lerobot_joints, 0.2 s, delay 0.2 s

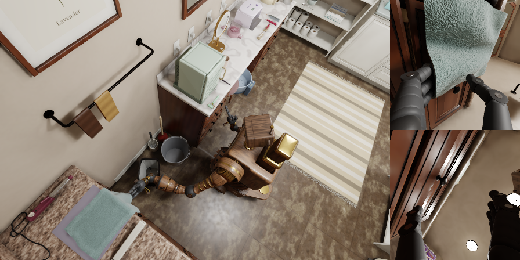R joints -39 16 136 13 58 -47, 314 -254 657, 44 9 90, -75 58 31, 126, tips 0 -75 145, 23 74 147, 0 74 147, -23 74 147. L joints 24 39 68 -91 -72 -84, 553 749 636, 6 81 59, -4 -59 81, 43, tips 0 31 145, 23 -30 147, 0 -30 147, -23 -30 147. Torso joints 220. Camera 197 712 2105, 16 -40 -90, -82 -56 10
{"right_j1.pos": -39.5, "right_j2.pos": 16.2, "right_j3.pos": 136.0, "right_j4.pos": 12.7, "right_j5.pos": 58.4, "right_j6.pos": -46.5, "right_grip.pos": 100, "right_thumb_x.pos": 0.0, "right_thumb_y.pos": -75.3, "right_thumb_z.pos": 145.1, "right_index_x.pos": 23.0, "right_index_y.pos": 73.7, "right_index_z.pos": 146.7, "right_middle_x.pos": 0.0, "right_middle_y.pos": 73.7, "right_middle_z.pos": 146.7, "right_ring_x.pos": -23.0, "right_ring_y.pos": 73.7, "right_ring_z.pos": 146.7, "left_j1.pos": 23.8, "left_j2.pos": 38.9, "left_j3.pos": 67.8, "left_j4.pos": -90.6, "left_j5.pos": -72.0, "left_j6.pos": -84.5, "left_grip.pos": 34, "left_thumb_x.pos": 0.0, "left_thumb_y.pos": 31.4, "left_thumb_z.pos": 145.4, "left_index_x.pos": 23.0, "left_index_y.pos": -29.7, "left_index_z.pos": 146.8, "left_middle_x.pos": 0.0, "left_middle_y.pos": -29.6, "left_middle_z.pos": 146.6, "left_ring_x.pos": -23.0, "left_ring_y.pos": -29.9, "left_ring_z.pos": 146.7, "t1.pos": 220.4}

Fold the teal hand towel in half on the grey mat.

{"right_j1.pos": -39.5, "right_j2.pos": 16.2, "right_j3.pos": 136.0, "right_j4.pos": 12.7, "right_j5.pos": 58.4, "right_j6.pos": -46.5, "right_grip.pos": 100, "right_thumb_x.pos": 0.0, "right_thumb_y.pos": -75.3, "right_thumb_z.pos": 145.1, "right_index_x.pos": 23.0, "right_index_y.pos": 73.6, "right_index_z.pos": 146.8, "right_middle_x.pos": 0.0, "right_middle_y.pos": 73.6, "right_middle_z.pos": 146.8, "right_ring_x.pos": -23.0, "right_ring_y.pos": 73.6, "right_ring_z.pos": 146.8, "left_j1.pos": 22.9, "left_j2.pos": 40.8, "left_j3.pos": 68.7, "left_j4.pos": -85.7, "left_j5.pos": -71.1, "left_j6.pos": -86.3, "left_grip.pos": 34, "left_thumb_x.pos": 0.0, "left_thumb_y.pos": 30.9, "left_thumb_z.pos": 145.3, "left_index_x.pos": 23.0, "left_index_y.pos": -29.9, "left_index_z.pos": 146.8, "left_middle_x.pos": 0.0, "left_middle_y.pos": -29.6, "left_middle_z.pos": 146.6, "left_ring_x.pos": -23.0, "left_ring_y.pos": -29.3, "left_ring_z.pos": 146.7, "t1.pos": 220.4}
